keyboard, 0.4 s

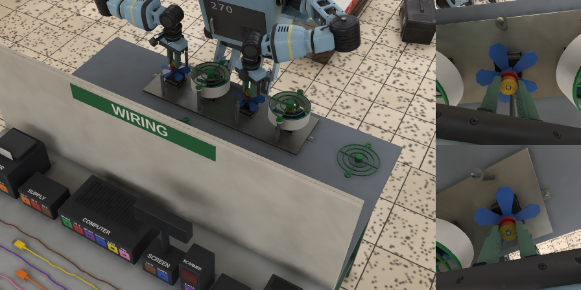R -154 1335 1694, 0 100 0, -75 0 66, 25. L 131 1333 1527, 0 100 0, 66 0 -75, 25. Base. Camera 1445, 1 73 69, 100 -1 0

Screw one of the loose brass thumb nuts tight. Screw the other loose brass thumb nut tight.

R> z15 L> e1 z15
